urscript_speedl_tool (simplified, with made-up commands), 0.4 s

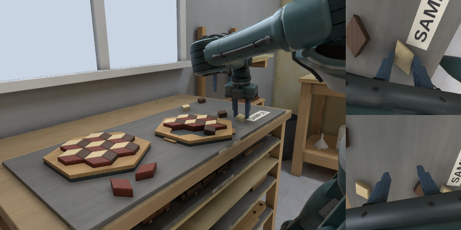R 214 210 1116, 1 100 0, 91 -1 -41, 51. L 257 275 934, 10 98 15, 82 1 -58, 35. Base. Camera 314, -1 28 96, 100 2 0

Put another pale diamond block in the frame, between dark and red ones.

right: speedl(in_tool([0.000, 0.000, 0.000, 0.00, 0.00, 0.00]), a=5)
right: rq_move(137)
left: speedl(in_tool([-0.015, -0.009, -0.087, -0.02, 0.00, 0.13]), a=5)
left: rq_move(255)
set_base([0.000, 0.000, 0.000])
